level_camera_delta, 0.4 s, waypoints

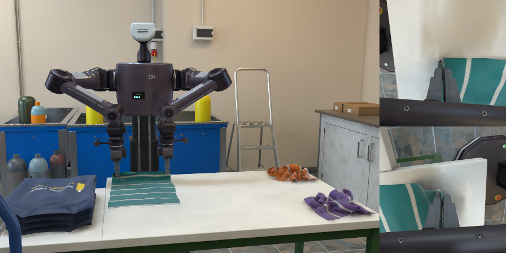R -333 507 1794, 0 100 4, -15 -4 99, 3. L -104 502 1823, -1 100 4, 16 4 -99, 3. Base. Camera 1349, 0 16 99, 100 0 0

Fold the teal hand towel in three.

R502492492501500500501 L502488492501500500501 B500500500
